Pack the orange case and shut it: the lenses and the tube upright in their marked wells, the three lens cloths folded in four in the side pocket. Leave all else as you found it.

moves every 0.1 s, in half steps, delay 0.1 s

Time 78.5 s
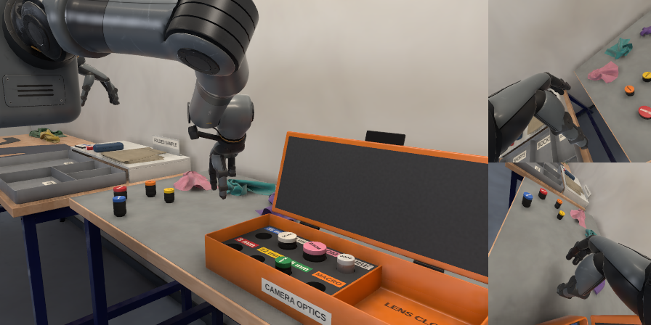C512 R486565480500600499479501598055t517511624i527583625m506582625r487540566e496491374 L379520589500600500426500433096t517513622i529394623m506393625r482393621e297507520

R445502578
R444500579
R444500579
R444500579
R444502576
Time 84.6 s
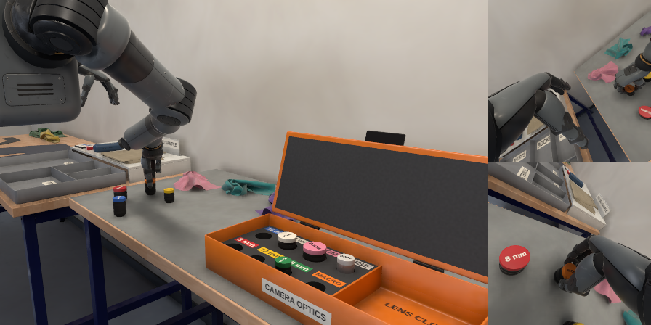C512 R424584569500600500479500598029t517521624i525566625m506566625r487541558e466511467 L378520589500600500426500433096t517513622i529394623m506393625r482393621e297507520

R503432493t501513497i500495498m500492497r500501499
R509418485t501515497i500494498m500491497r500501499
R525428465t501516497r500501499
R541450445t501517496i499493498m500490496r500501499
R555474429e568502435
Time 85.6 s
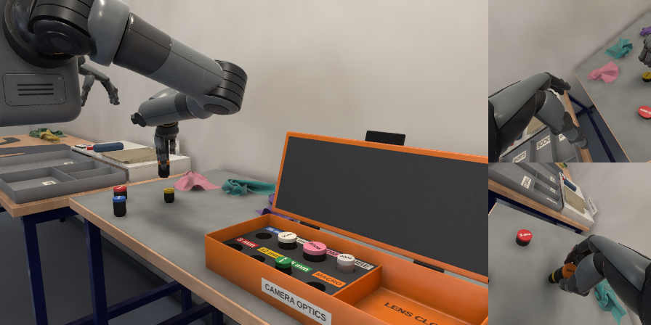C512 R444565541500600501479499598028t517522624i525566624m506566625r486543556e495504440 L379520589500600500426500433096t517513622i529394623m506393625r482393621e297507520

R558500420
R559500422e535474418
R557500423
R557500423
R557500423
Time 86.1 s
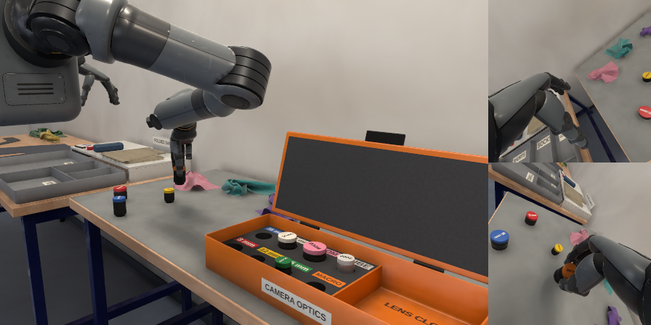C512 R459564521500600501479499598028t517522624i525566624m506566625r486543556e504499417 L379520589500600500426500433096t517513622i529394623m506393625r482393621e297507520

R559500422
R558500420
R557498423
R559500422
R557500423
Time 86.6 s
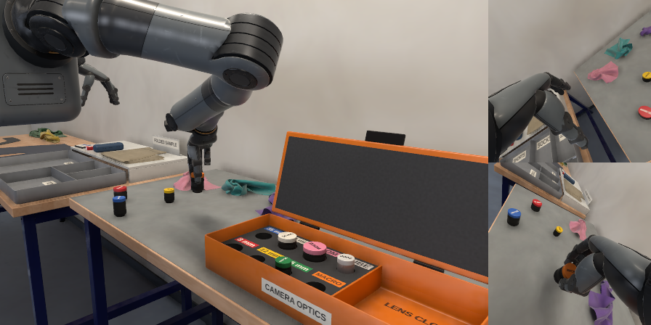C512 R475564499500600501479499598028t517522624i525566624m506566625r486543556e505488394 L379520589500600500426500433096t517513622i529394623m506393625r482393621e297507520

R557500423
R559498422
R557498423
R557498423
R557500423
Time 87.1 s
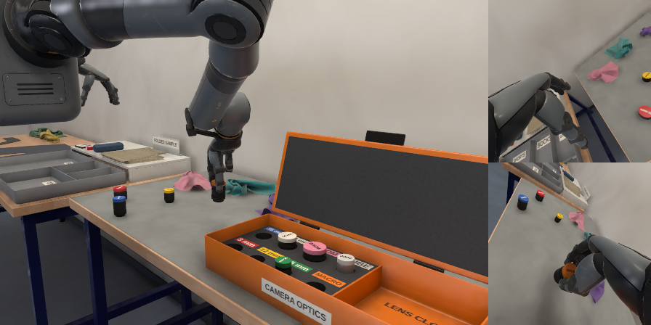C512 R490564479500600501479500598028t517522624i525566624m506566625r486543556e499473377 L379520588500600500426500433096t517513622i529394623m506393625r482393621e297507520

R557500423
R554500421
R552500419
R550500418
R549500417498500501500
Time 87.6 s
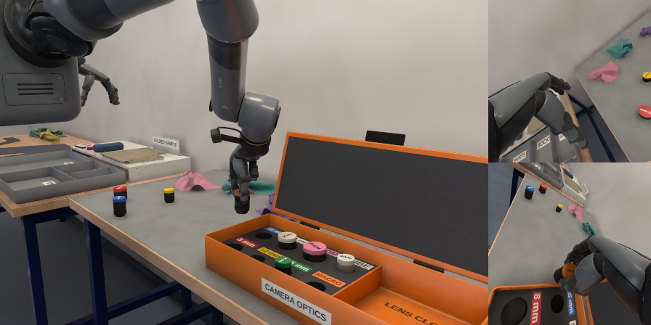C512 R505564457500600501479499598028t517522624i525566624m506566625r486543556e491462367 L379520589500600500426500433096t517513622i529394623m506393625r482393621e297507520

R546500413
R542502414
R542502414
R542502414
R542502414499500498500i500494499m500489496
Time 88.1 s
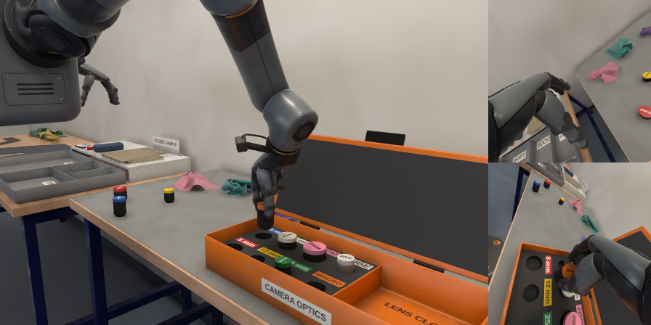C512 R517564434500600501479499598028t517522624i525566624m506566625r486543556e484456361 L379520589500600500426500433096t517513622i529394623m506393625r482393621e297507520

R541502412
R541502412498500501500
R543502411
R541504412
R539504413
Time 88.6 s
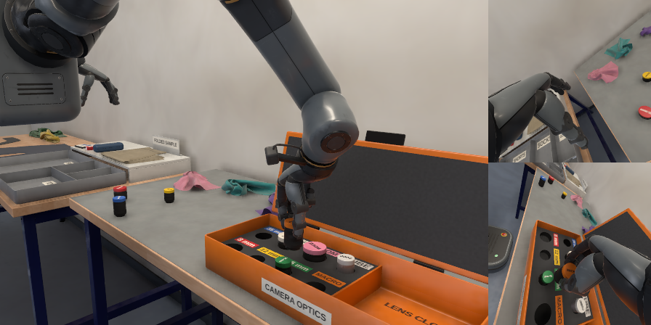C512 R528565410500600500479500598028t517522624i525566625m506566625r486543556e482454360 L379520589500600500426500433096t517513622i529394623m506393625r482393621e297507520

R535516428
R521536455
R511546476
R505540492
R500526500
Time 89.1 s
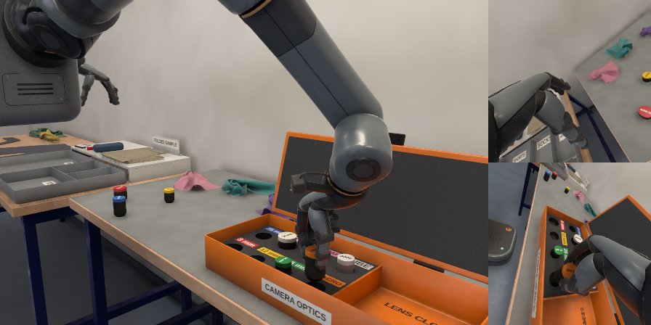C512 R533573399500600501479499598028t517522624i525566625m506566625r486543556e487460362 L379520588500600500426500433096t517513622i529394623m506393625r482393621e297507520

R498512501
hold
hold
hold
R499500503
R499502503
